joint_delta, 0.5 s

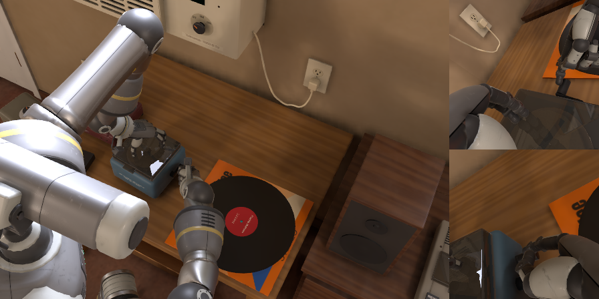R joints 57 -15 -89 56 -111 35 -104, 392 360 94, -62 67 -42, 75 33 -58, 0, tips 27 65 79, 25 93 102, 4 34 53, -8 31 49, -18 31 46. L joints -60 144 -33 124 -42 -64 -172, 342 440 121, 1 0 -100, -99 -17 -1, 69, tips 12 2 104, 20 -78 106, 5 -80 105, -8 -35 50, -18 -34 45. Torso joints 241. Camera 290 -384 1277, 18 54 -82, 96 -29 2

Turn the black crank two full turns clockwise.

R501496502493505501494500t500500500i498500499m500500501r500500500l500500500 L490497509492504506499498t500498501i500500499m500501501r500501503l500500502 T499
